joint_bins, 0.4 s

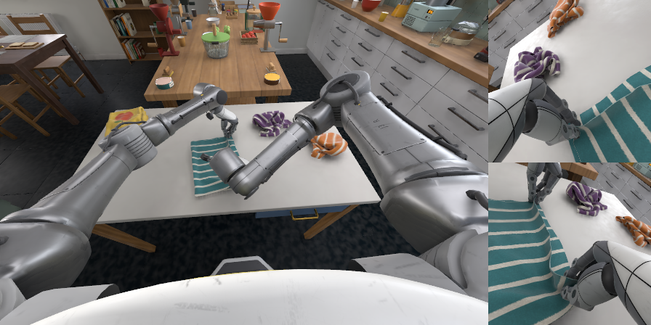R joints 82 28 -105 127 50 -92 167, 482 0 840, -3 19 -98, 76 -64 -15, 0, tips 18 49 133, 26 61 135, 6 58 134, -11 54 131. L joints 66 21 -56 61 78 -69 -35, 742 25 840, -3 19 -98, -18 96 19, 0, tips 17 -44 135, 26 -56 136, 6 -54 136, -12 -51 131. Torso joints 722. Base. Camera 131 -6 1413, 60 -5 -80, -9 -100 0

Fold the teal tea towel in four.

123 131 129 127 124 129 127 0 128 128 127 128 128 128 128 128 128 128 128 128 130 122 127 118 129 129 123 0 128 128 128 128 128 128 128 128 128 128 128 128 127 128 128 128
